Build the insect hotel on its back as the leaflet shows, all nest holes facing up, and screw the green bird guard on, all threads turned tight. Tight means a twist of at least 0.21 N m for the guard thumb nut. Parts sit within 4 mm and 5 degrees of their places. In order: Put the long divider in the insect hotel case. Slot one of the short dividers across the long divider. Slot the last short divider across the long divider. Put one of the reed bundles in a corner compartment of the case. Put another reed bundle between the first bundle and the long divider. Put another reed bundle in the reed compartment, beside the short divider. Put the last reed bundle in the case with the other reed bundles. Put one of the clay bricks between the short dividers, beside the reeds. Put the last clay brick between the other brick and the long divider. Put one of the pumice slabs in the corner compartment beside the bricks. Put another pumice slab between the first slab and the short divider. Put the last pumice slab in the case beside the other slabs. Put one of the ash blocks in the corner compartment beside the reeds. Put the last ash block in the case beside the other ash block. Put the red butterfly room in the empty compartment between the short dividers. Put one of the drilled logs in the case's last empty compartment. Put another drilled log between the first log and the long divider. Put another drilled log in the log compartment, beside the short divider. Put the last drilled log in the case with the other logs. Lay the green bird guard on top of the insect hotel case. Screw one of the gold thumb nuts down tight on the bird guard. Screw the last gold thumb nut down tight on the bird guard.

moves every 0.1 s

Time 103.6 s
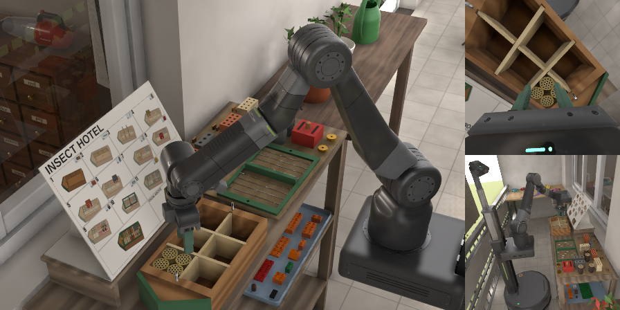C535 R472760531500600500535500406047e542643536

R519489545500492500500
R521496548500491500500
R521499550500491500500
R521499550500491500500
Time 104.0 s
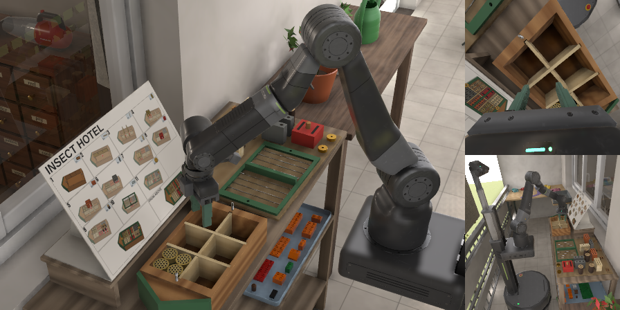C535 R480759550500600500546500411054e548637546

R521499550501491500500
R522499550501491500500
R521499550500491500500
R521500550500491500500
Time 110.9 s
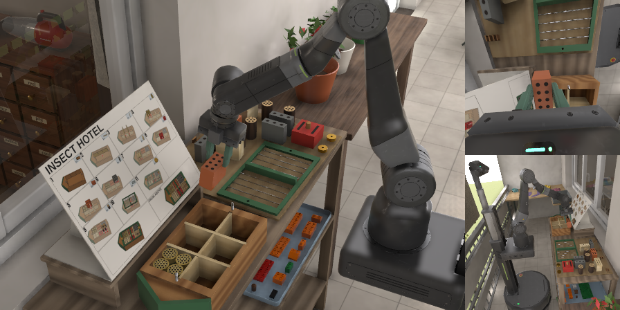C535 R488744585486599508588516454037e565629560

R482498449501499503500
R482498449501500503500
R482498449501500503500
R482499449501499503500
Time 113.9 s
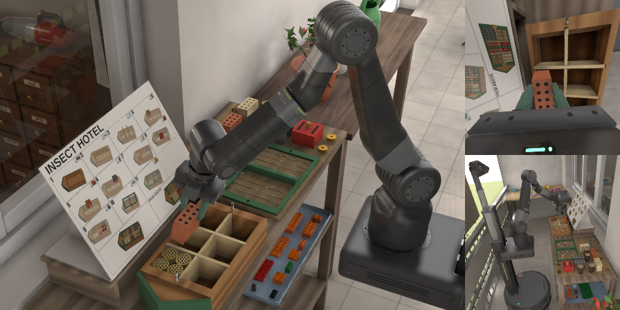C535 R474753547479597511587524457037e554634543

R501506500
R501508500499500501500
R501511501
R501517501
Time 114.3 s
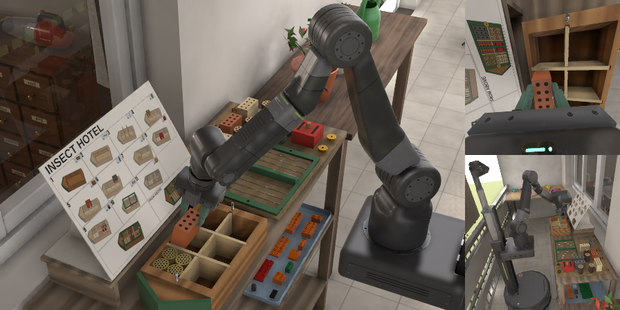C535 R474758547478597510587524456037e552635542

R501524501
R501526501
R501523501500500500500
R501516500
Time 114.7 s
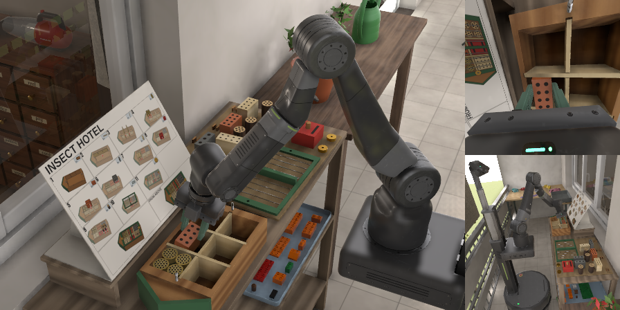C535 R474770547479597511587524456037e544640541

R501509500
hold
hold
hold
R501499501500500500510
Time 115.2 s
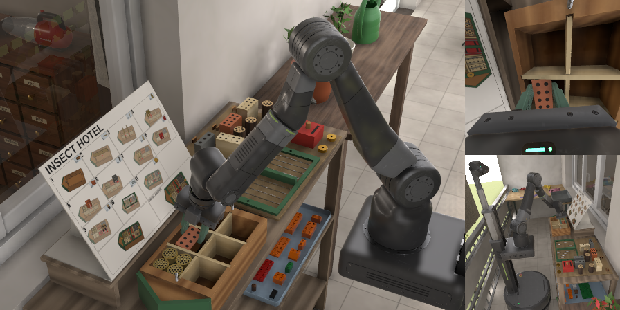C535 R474772547479597511587524456037e542641540

R501499501500500500505
hold
hold
R502499500
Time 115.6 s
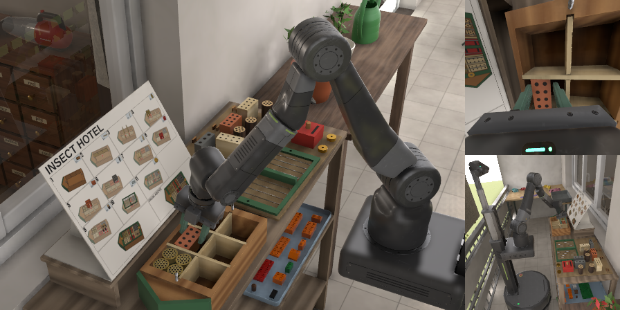C535 R474772547479597511587524456042e542641540

hold
R501497500
R501493501
R501491501
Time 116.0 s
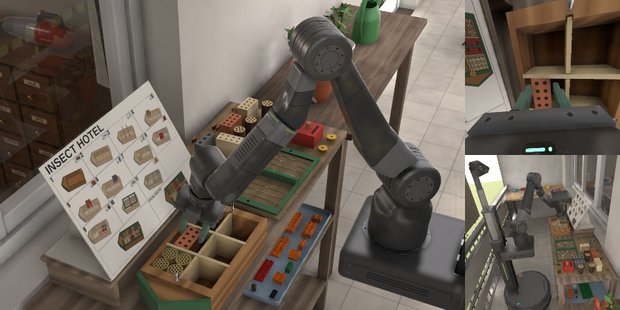C535 R474771547479597511587524456042e543641540

R502490501
R501493500
R501496500
hold
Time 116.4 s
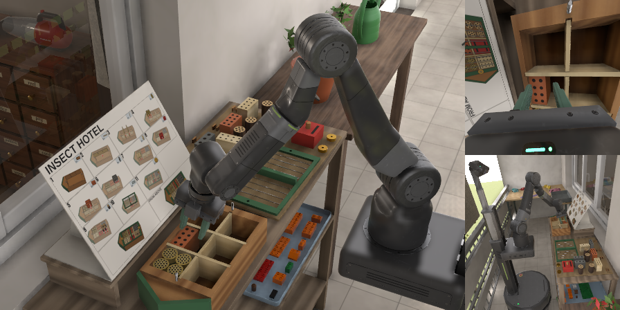C535 R474768547479597511587524456042e545640541

hold
hold
R501487501
R502476504500500500512
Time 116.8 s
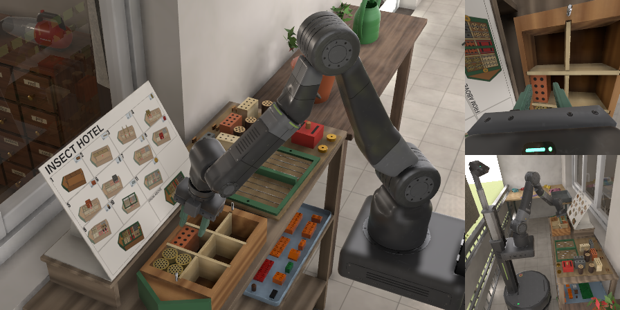C535 R474764548479597511587524456042e546639541

R508476518499500500500
R515483534499500499500
R519491544499500498500
R520497547499501497500
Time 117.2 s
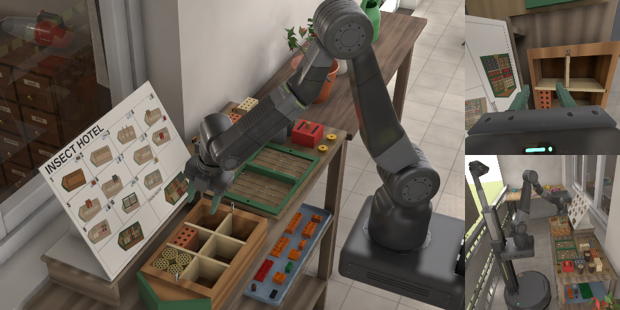C535 R480758563481598509587521456054e553634548

R520499548499501497500
R520500548
R520499547499500498500
R520499547499501497500
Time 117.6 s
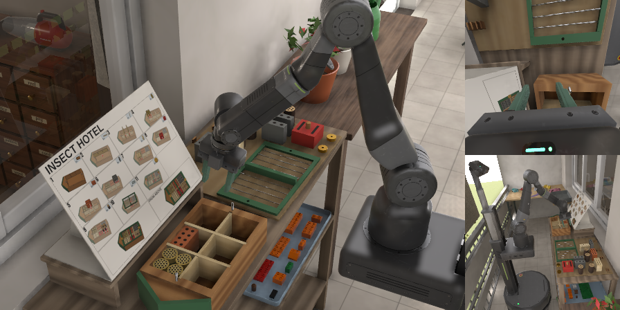C535 R488758581484598507588518455054e556632558

R519500548
R518500548500500498500
R516499548499500497500
R513499549499501497500
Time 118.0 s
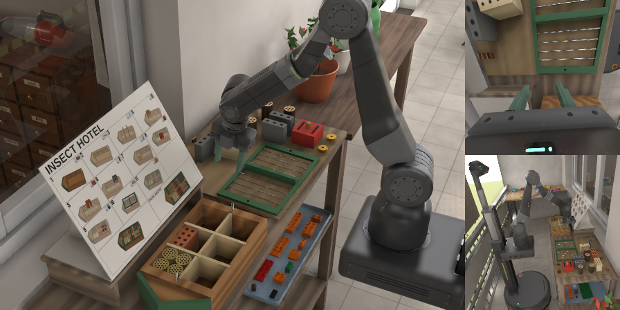C535 R496758605488599505588513454054e557632568

R511500550499501497500
R508500550
R505500550500501498500
R503499550500501497500
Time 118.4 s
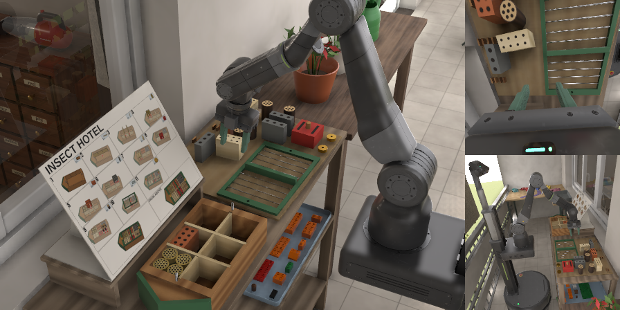C535 R499758627491600504588509453054e555635579

R500499550499500497500
R498499550499500498500
R498500550500501498500
R498500550500501498500
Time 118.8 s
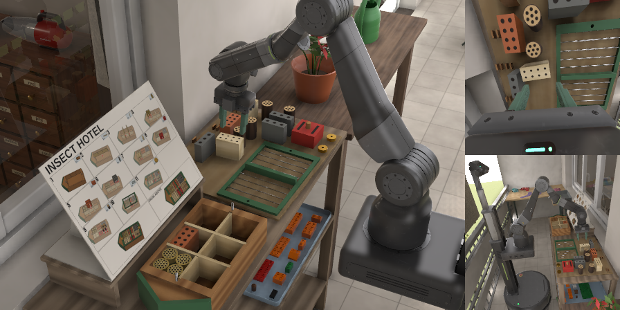C535 R498758647495600502588506452054e550642592

R498499550499500498500
R498499550499500498500
R498500550500501498500
R498503546500501498500
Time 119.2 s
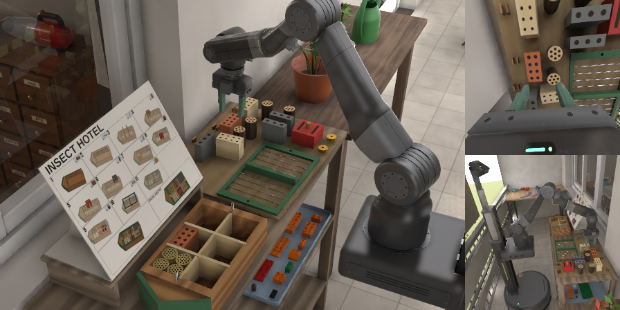C535 R497759672499600500587501451054e546652606

R499512532500500498500
R500518517
R500512506
hold
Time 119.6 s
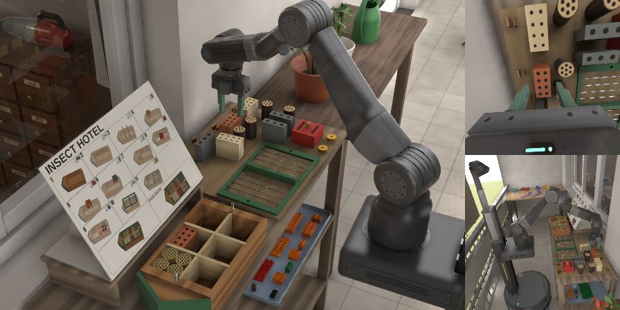C535 R497764680500600500588500452054e543660613

hold
R500499498
hold
hold
R500499498
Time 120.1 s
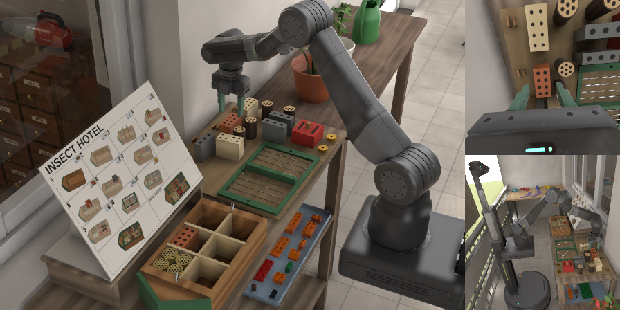C535 R497764680500600500588500452054e543660613

R500499497
R500499497
hold
hold
R500499499
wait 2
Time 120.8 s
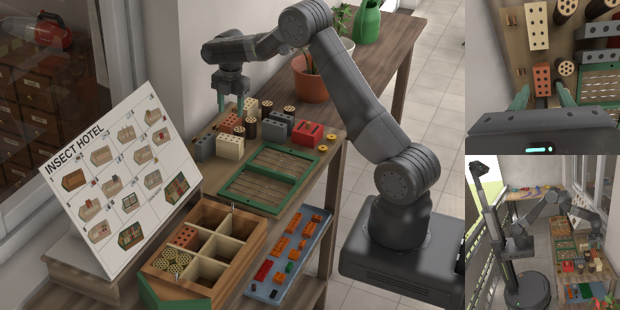C535 R497764679500600500588500452054e543660613

R500508499
R500517499
R500519499
R501514499
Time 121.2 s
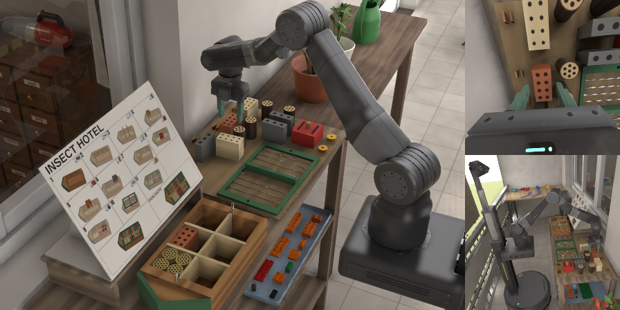C535 R496770679500600500588500452054e541662614

R501507499
hold
hold
R500499498500500500460
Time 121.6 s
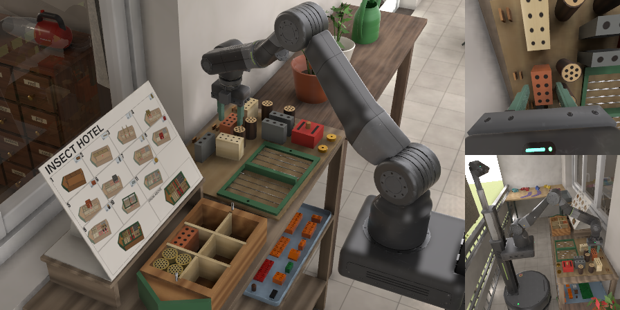C535 R497772679500600500588500452054e540663615

R500499498500500500460
R500499499500500500460
hold
R501499499500500500460
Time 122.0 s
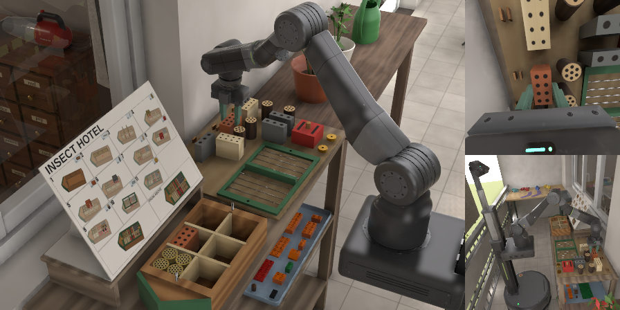C535 R496772679500600500588500452037e540663615

R501499499500500500490
R501499499500500500490
R501499499500500500490
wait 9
R501485499
R501470499
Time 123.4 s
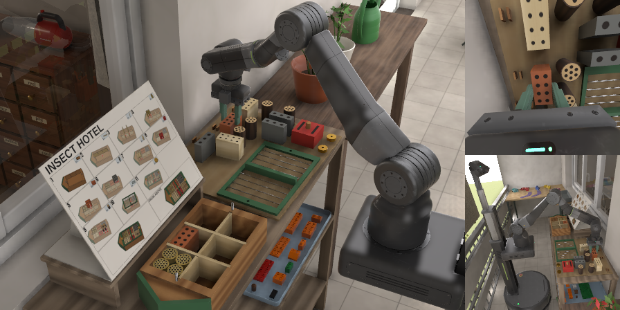C535 R497771679500600500588500452037e541662614

R501456499
R501449497
R500449489
R499456478
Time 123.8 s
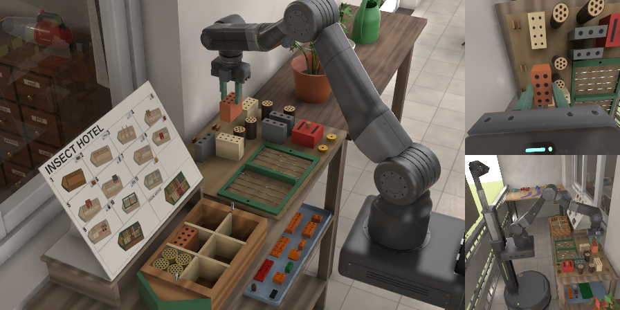C535 R497750677500600500588500452037e546654608

R499473463
R499490451
R499498445
R500498445
